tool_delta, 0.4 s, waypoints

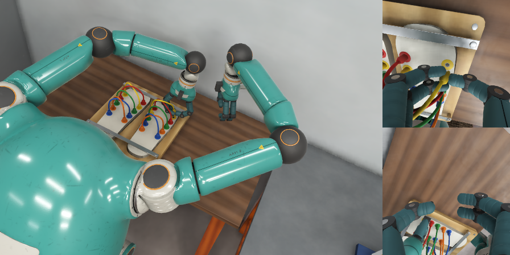R 231 818 766, 0 100 -2, 16 -2 -99, 32, tips 0 -25 129, 12 24 131, -12 24 131. L 78 918 825, -17 98 -10, 93 13 -36, 0, tips 0 11 129, 12 -9 132, -12 -3 130. Base. Camera 1752, 12 76 64, 99 -15 0

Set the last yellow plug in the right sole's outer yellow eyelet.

R500500500500500500501t500499500i500500500m500500500 L504499515519510499500t500495498i500507496m500503498 B500500500
